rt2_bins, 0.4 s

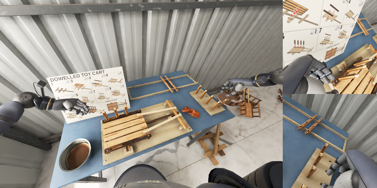R 482 -584 154, -3 16 -99, 98 22 0, 10, tips 15 29 124, 15 65 126, 6 44 74, -10 40 66, -21 40 59. L 442 262 153, -49 -77 -41, -84 29 47, 20, tips 15 -29 124, 21 -64 126, 4 -64 125, -12 -65 122, -28 -67 110. Base. Camera 130 -9 582, 68 -8 -73, -11 -99 0

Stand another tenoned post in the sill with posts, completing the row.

0 115 110 122 131 129 128 228 128 128 128 128 128 128 128 128 128 128 128 128 128 128 128 128 128 128 128 128 128 202 128 128 128 128 128 128 128 128 128 128 128 128 128 128 128 128 128 128
